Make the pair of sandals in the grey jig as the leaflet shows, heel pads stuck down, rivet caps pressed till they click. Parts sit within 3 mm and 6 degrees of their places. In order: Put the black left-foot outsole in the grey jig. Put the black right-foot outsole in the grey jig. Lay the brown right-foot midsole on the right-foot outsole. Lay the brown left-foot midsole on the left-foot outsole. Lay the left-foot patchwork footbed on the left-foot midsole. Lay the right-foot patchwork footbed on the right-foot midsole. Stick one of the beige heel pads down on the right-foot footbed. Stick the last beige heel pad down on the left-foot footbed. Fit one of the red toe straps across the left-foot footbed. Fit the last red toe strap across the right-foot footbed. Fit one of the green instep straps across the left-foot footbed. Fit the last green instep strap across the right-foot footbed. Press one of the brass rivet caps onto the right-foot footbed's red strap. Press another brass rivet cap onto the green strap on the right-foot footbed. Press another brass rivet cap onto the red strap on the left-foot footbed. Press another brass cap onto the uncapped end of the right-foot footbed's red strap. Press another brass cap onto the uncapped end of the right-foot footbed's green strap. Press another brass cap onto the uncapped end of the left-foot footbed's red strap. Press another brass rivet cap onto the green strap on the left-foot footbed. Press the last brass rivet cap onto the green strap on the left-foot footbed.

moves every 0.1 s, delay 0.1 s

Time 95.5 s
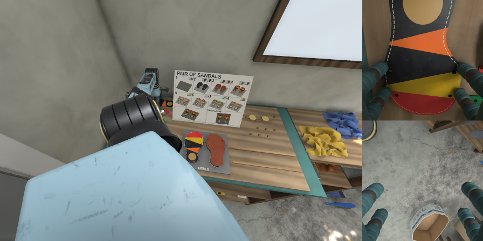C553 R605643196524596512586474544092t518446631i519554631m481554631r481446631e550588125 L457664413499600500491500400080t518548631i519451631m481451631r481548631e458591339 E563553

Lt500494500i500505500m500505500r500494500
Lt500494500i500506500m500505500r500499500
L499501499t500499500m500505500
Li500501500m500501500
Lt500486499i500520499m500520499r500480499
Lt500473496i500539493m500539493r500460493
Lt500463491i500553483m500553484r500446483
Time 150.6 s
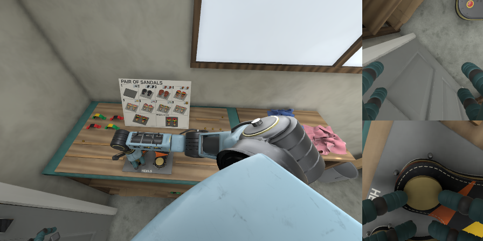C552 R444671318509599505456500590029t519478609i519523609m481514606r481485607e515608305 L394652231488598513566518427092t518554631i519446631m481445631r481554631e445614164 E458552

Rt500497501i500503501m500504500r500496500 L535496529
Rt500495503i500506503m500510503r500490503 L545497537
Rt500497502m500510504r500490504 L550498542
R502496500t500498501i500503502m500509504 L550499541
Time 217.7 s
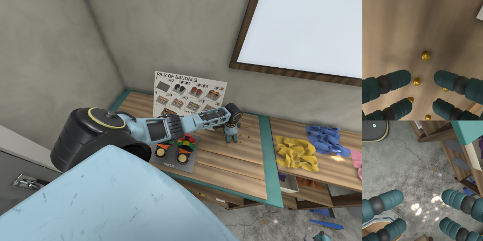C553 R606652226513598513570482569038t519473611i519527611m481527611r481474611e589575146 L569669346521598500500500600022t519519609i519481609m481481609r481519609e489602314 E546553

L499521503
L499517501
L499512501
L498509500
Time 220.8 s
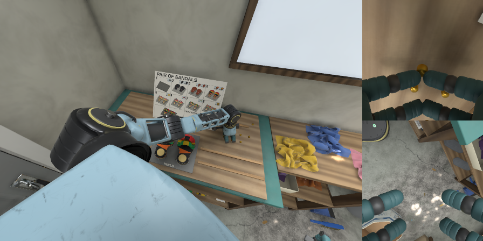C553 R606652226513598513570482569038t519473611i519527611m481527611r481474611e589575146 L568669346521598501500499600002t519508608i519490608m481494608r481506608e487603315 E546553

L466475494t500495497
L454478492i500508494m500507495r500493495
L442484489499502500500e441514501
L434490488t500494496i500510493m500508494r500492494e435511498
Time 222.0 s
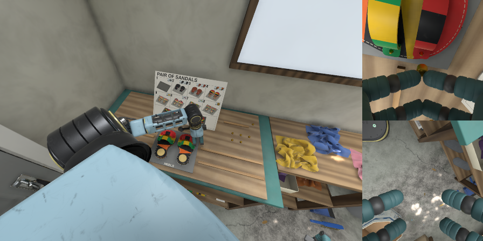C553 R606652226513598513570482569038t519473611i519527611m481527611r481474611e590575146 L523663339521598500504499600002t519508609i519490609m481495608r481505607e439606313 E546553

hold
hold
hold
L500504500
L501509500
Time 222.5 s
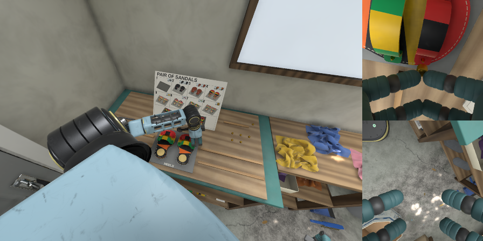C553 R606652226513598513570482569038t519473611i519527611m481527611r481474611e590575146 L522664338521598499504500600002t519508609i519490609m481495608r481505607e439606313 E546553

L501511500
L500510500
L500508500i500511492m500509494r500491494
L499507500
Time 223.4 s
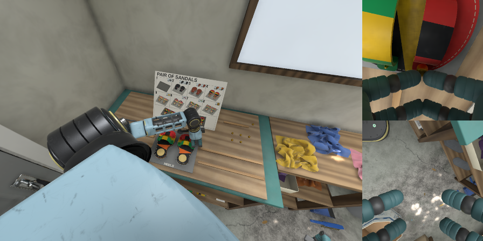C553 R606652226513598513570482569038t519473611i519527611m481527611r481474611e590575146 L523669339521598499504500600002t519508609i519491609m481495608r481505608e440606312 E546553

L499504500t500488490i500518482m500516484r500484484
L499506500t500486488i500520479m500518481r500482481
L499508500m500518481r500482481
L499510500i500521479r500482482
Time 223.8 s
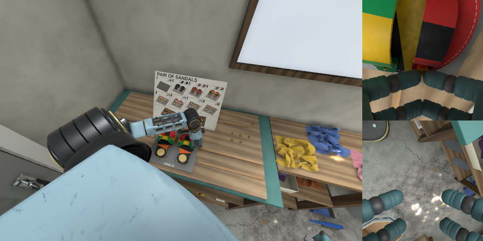C553 R606652226513598513570482569038t519473611i519527611m481527611r481474611e590575147 L523669339521598500504500600001t519508609i519491608m481495607r481505607e440607313 E546553

L499511500
Lt500486487i500520481
L499510500500501499500
L498506500
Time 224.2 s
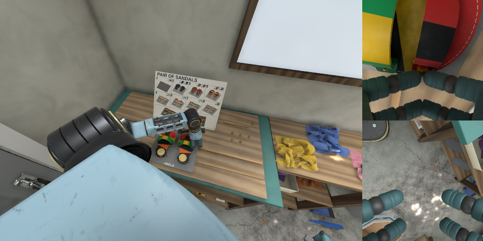C553 R606652226513598513570482569038t519473611i519527611m481527611r481474611e590576147 L523670340520598500504499600002t519508608i519491607m481495607r481505607e441607313 E546553

L498502500
L498499500
L498497500
L498496500
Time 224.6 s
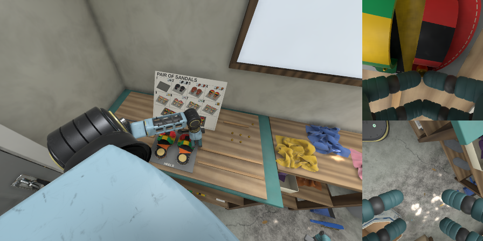C553 R606652226513598513570482569038t519473611i519527611m481527611r481474611e589575147 L523669339521598500505499600002t519508608i519490607m481495607r481505607e440607313 E546553

L499495500
hold
L499497499500500500500
hold
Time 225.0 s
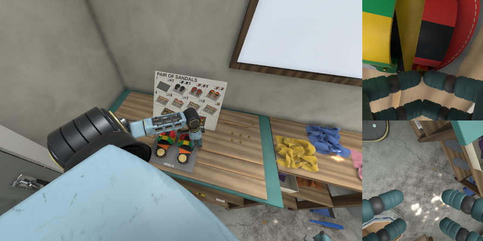C553 R606652226513598513570482569038t519473611i519527611m481527611r481474611e590575146 L523669339521598500505499600001t519508608i519491608m481495607r481505607e439606312 E546553

Lt500487488i500519482m500517483r500483484
Lt500489491i500516486m500514487r500487488
Lt500491494i500512491m500510492r500490492
Lt500494496i500508494m500507495r500494495
L499501499t500498498i500503498m500502498r500498498
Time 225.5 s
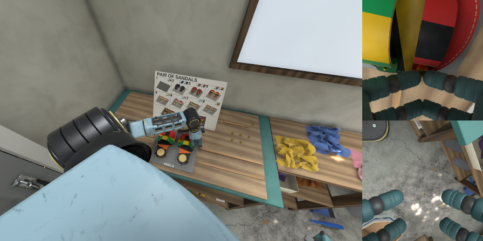C553 R606652226513598513570482569038t519473611i519527611m481527611r481474611e590575146 L523668339521598500505499600002t519508609i519490608m481495608r481505608e439606312 E546553

L499502499t500501500i500499500m500499500r500501500
Lt500504500i500497500m500497500r500502500
Lt500506500i500494500m500496499r500504499
L499496500t500510500i500491500m500489500r500511500
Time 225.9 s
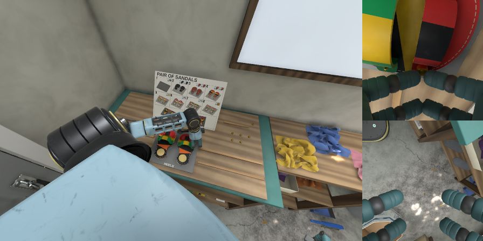C553 R606652226513598513570482569038t519473611i519527611m481527611r481474611e590575146 L523669339521598500505499600005t519510609i519489608m481492608r481507608e439606312 E546553

L499490500
L497481500500497500500m500492501r500508501
L492473501500493500500r500504501e491496500
L480470503500482500500
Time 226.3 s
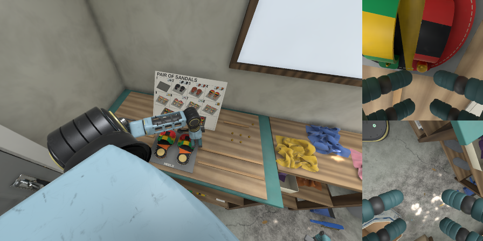C553 R606652226513598512570482569038t519473611i519527611m481527611r481474611e590575146 L522666339521598500504499600021t519519609i519482608m481483609r481517608e439606313 E546553

L468471505500471500500m500499500
L459479507500462500500r500501500
L455487508500458500500e468494479
L453494509500456500500e471497474
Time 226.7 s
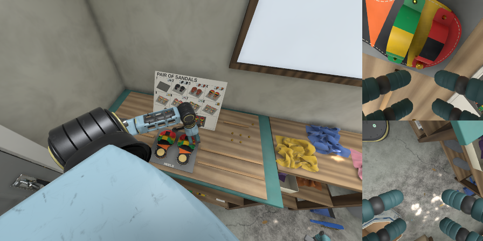C553 R606652226513598513570482569038t519473611i519527611m481527611r481474611e590575146 L513657341521598507472499596022t519519609i519481608m481482609r481518609e428603309 E546553

L452498509500454500500e474499470
L452500509500454500500e478500468
L451500509500453500500e482501467
L451500509500454500500e486503467
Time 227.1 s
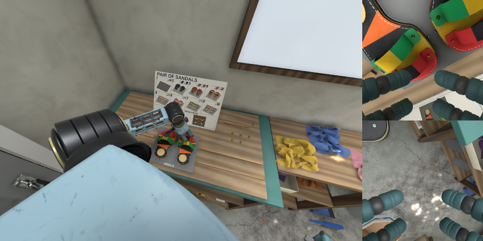C553 R606652226513598513570482569038t519473611i519527611m481527611r481474611e590575146 L498656344516598515430500572022t519519609i519481608m481481609r481519609e421603299 E546553

L451500510500453500500e490504467
L451501510500453501500e494505467
L451501509500453501500e498506469
L451501509500454501500e501507471
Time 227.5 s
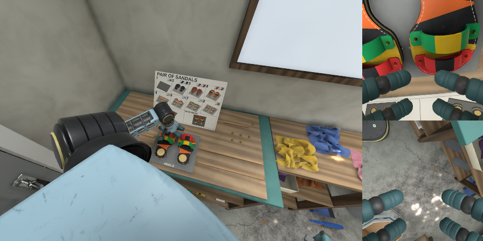C553 R606652226513598513570482569038t519473611i519527611m481527611r481474611e590575146 L483656347507598520404501529022t519519609i519481608m481481609r481519609e418604289 E546553

L451501509500454501500e504508473
L451500509500454501500
L451500509500453501500
L451501509500453501500
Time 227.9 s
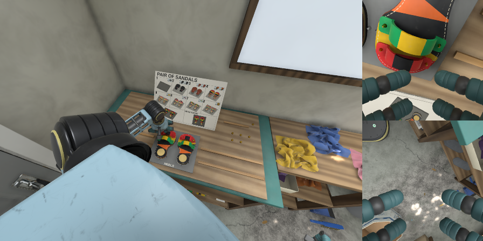C553 R606652226513598513570482569038t519473611i519527611m481527611r481474611e590575147 L470656350498598521401501486022t519519609i519481608m481481609r481519609e419606282 E546553

L451501510500453500500
L452501510500454500500
L452501510500454500500
L452501510500454501500
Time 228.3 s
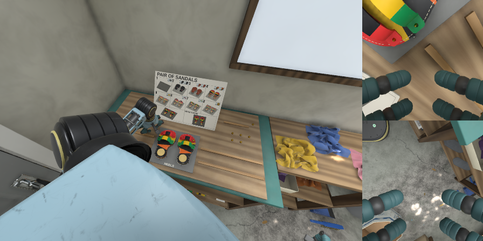C553 R606652226513598513570482569038t519473611i519527611m481527611r481474611e590575146 L453656354488598517424502435022t519519609i519481608m481481609r481519609e424610278 E546553

L451501510499453501500
L452501509499453500500
L452500509500453500500
L452500509500454500500
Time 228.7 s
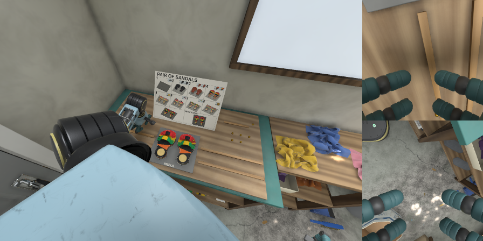C553 R606652226513598513570482569038t519473611i519527611m481527611r481474611e590575146 L438656357482598508466501406022t519519609i519481608m481481609r481519609e429612280 E546553

L452500510500454501500
L451501510500454501500
L452501510500454501500
L451500510500454500500
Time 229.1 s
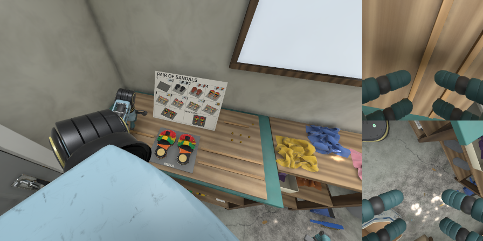C553 R606652226513598513570482569038t519473611i519527611m481527611r481474611e590575146 L422656360480598498515501401022t519519609i519481608m481481609r481519609e432613287 E546553

L452500509500454500500
L452500509500454500500
L452501509500454500500
L452503510500454500500
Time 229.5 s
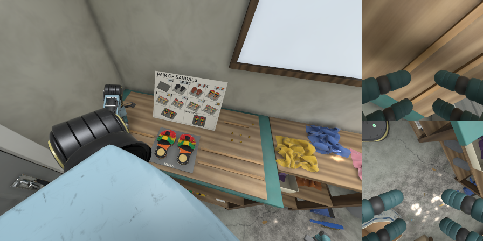C553 R606652226513598513570482569038t519473611i519527611m481527611r481474611e590575146 L407656363485598488561500421022t519519609i519481608m481481609r481519609e433611297 E546553

L452507509500455501500
L457516508500459501500
L464524507500465501500
L476526504500476501500
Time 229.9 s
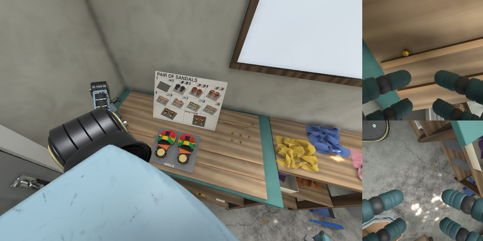C553 R606652226513598513570482569038t519473611i519527611m481527611r481474611e590575146 L393660366492598481591499458022t519519609i519481608m481481609r481519609e430604309 E546553

L487523502
L495515500
hold
hold
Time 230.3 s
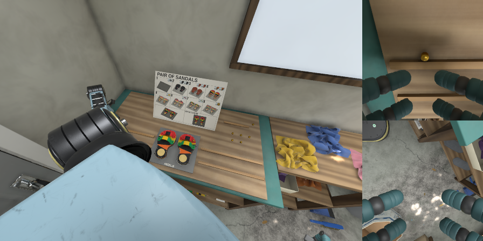C553 R606652226513598512570482569038t519473611i519527611m481527611r481474611e590575146 L388666367495598480596499473022t519519609i519481608m481481609r481519609e430600313 E546553

hold
L500501499
hold
hold
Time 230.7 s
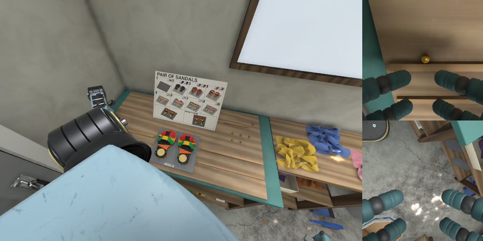C553 R606652226513598512570482569038t519473611i519527611m481527611r481474611e590575146 L388667367495598480596500473022t519519609i519481608m481481609r481519609e430601313 E546553

L501492498500501500500
L505484497501503500500
L515474495501508500500
L527468491502515500500
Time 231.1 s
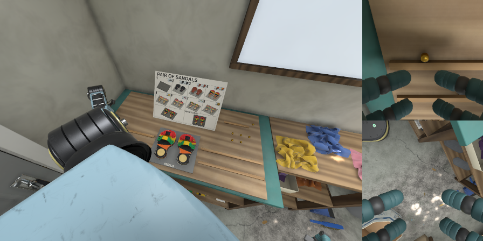C553 R606652226513598512570482569038t519473611i519527611m481527611r481474611e590575146 L389665367494598481596500472022t519519609i519481608m481481609r481519609e430601312 E546553

L543468487503524500500
L555471482504531501500
L564477480504535500500
L569483479504538499500
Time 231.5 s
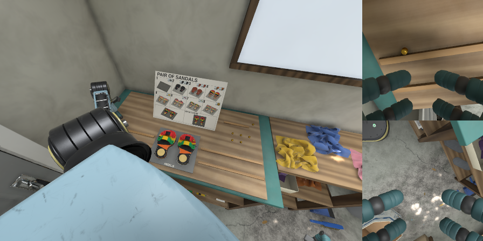C553 R606652226513598512570482569038t519473611i519527611m481527611r481474611e590576146 L400656364489598486588503452022t519519609i519481608m481481609r481519609e434610301 E546553

L571488478504539499500
L571491478504540498500e509512457
L571494478503540497500
L571496478503540497500
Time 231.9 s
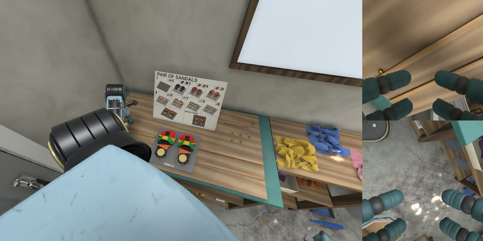C553 R606652226513598512570482569038t519473611i519527611m481527611r481474611e590576146 L421651358485599497560507421022t519519609i519481608m481481609r481519609e439616287 E546553

L571498478503540496500
L571499478503540496500
L571500479503540495500
L571500479503541495500
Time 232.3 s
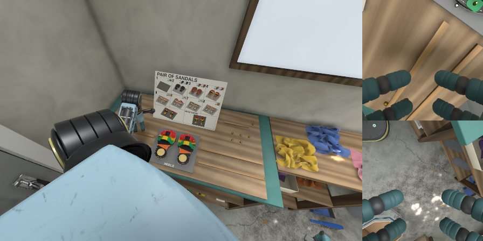C553 R606652226513598512570482569038t519473611i519527611m481527611r481474611e590576147 L443650352487599507521510403022t519519609i519481608m481481609r481519609e440617276 E546553

L571500479503541494500
L570500479502541494500
L570501479502540494500
L569501480501540494500
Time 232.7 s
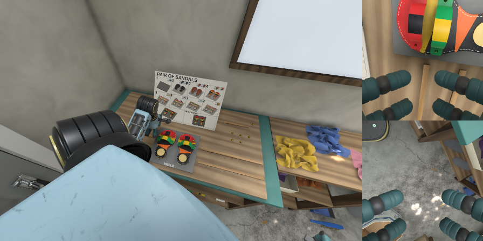C553 R606652226513598512570482569038t519473611i519527611m481527611r481474611e590576147 L466650346496599514478513403022t519519609i519481608m481481609r481519609e440617271 E546553

L564502481501537494500
L557502483500534494500
L544503487500526495500
L531503491499519497500
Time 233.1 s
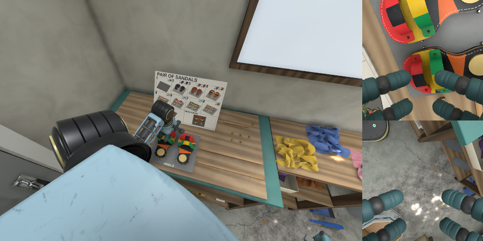C553 R606652226513598512570482569038t519473611i519527611m481527611r481474611e590575147 L489650340509599514439517422022t519519609i519481608m481481609r481519609e440617274 E546553

L518502494499511498500
L509501497
hold
L500500499500501499500
